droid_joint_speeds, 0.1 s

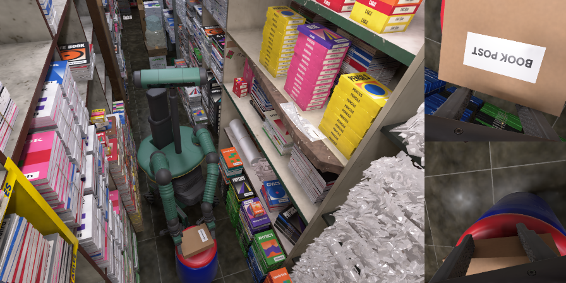R joints 28 56 0 109 -10 0 -88, 471 -410 466, 23 -12 -97, -91 33 -26, 69. L joints -25 81 33 55 -57 44 -44, 558 -185 464, 24 -6 -97, -89 37 -25, 69. Torso joints 365. Base. Camera 1060 -767 2130, -48 53 -71, 72 69 3

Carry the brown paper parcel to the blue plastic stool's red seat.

[-0.01, 0.08, -0.01, -0.04, 0.00, -0.05, 0.01, 0.37, -0.02, 0.07, -0.01, -0.08, 0.00, -0.01, -0.03, 0.37, 0.000, 0.000, 0.000, 0.00]
